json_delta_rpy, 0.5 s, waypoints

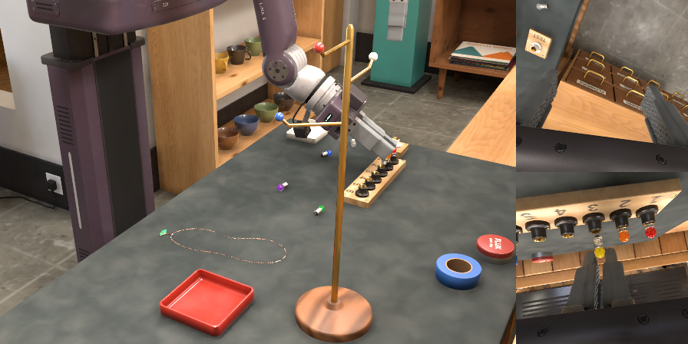R 614 -105 63, 82 12 -56, -15 99 0, 10. L 528 150 202, 0 -1 -100, -28 96 -1, 94. Camera 945 -1073 526, -46 76 -45, 86 51 -1

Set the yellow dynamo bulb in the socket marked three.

{"right": {"position": {"x": -3.1, "y": -1.2, "z": -7.2}, "grip": 0.09}, "left": {"position": {"x": 0.1, "y": -0.1, "z": 0.0}}}
